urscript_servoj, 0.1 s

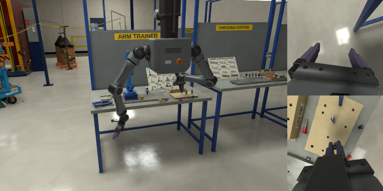R joints -9 37 -28 126 33 -103 62, 353 -310 852, 17 -30 -94, -84 -54 2, 13. L joints -13 41 -47 69 -6 -54 -60, 132 464 518, -8 46 -88, 87 -40 -28, 94. Torso joints 451. Base. Camera -1516 616 1456, 92 -24 -31, -26 -97 -2
servoj([-0.1599, 0.6409, -0.4837, 2.1976, 0.5705, -1.7916, 1.0815]) # right
rq_move(218) # right
servoj([-0.2241, 0.7102, -0.8168, 1.2016, -0.1116, -0.9491, -1.0413]) # left
rq_move(0) # left
set_torso([0.451])
set_base([0.000, 0.000, 0.0000])

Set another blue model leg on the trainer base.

servoj([-0.0449, 0.5452, -0.5036, 2.1249, 0.4945, -1.8086, 0.9629]) # right
rq_move(254) # right
servoj([-0.2250, 0.7112, -0.8168, 1.2025, -0.1112, -0.9492, -1.0410]) # left
set_base([0.000, 0.000, 0.0003])
